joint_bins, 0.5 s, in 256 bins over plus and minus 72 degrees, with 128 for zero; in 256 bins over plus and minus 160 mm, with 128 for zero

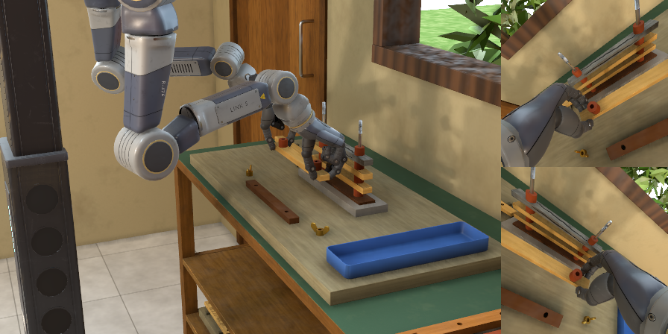R joints 39 -1 -53 101 -7 -63 17, 457 -116 131, 1 7 -100, 100 -2 1, 19, tips 15 30 124, 23 64 125, 6 64 125, -11 43 56, -22 42 50. L joints 63 28 -101 100 5 -63 45, 462 114 131, 0 -7 -100, -100 3 0, 19, tips 15 -30 124, 24 -64 125, 6 -64 126, -10 -43 56, -22 -42 51. Torso joints 743. Base. Camera -256 -1491 675, 35 88 -32, 93 -38 -2

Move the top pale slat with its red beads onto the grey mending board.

130 123 131 106 125 153 127 12 128 128 128 128 128 128 128 128 128 128 128 128 128 128 128 132 122 119 106 119 150 132 11 128 128 128 128 128 128 128 128 128 128 128 128 128 128 128 128 128 128 128
